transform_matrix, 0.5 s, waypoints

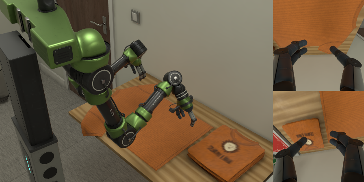R 550 -233 1057, 21 0 -98, 0 100 0, 59, tips 0 -39 145, 12 37 146, -12 37 146. L 582 242 1056, 21 0 -98, -1 100 0, 59, tips 0 39 145, 12 -37 146, -12 -37 146. Base. Camera -342 -1134 2109, 45 68 -58, 83 -55 0
right matrix: -0.977 -0.005 0.215 0.550 -0.005 1.000 0.001 -0.233 -0.215 0.000 -0.977 1.057; gripper: 0.059; thumb: 0.000 -0.039 0.145; index: 0.012 0.037 0.146; middle: -0.012 0.037 0.146
left matrix: -0.977 -0.005 0.213 0.582 -0.005 1.000 0.003 0.242 -0.213 0.001 -0.977 1.056; gripper: 0.059; thumb: 0.000 0.039 0.145; index: 0.012 -0.037 0.146; middle: -0.012 -0.037 0.146
base: 0.000 0.000 0.000

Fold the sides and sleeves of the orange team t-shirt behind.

right matrix: -0.978 -0.004 0.209 0.555 -0.004 1.000 0.002 -0.234 -0.209 0.001 -0.978 1.054; gripper: 0.060; thumb: 0.000 -0.040 0.145; index: 0.012 0.038 0.146; middle: -0.012 0.038 0.146
left matrix: -0.978 -0.005 0.207 0.588 -0.005 1.000 0.003 0.241 -0.207 0.002 -0.978 1.053; index: 0.012 -0.038 0.146; middle: -0.012 -0.038 0.146
base: 0.104 -0.006 0.082
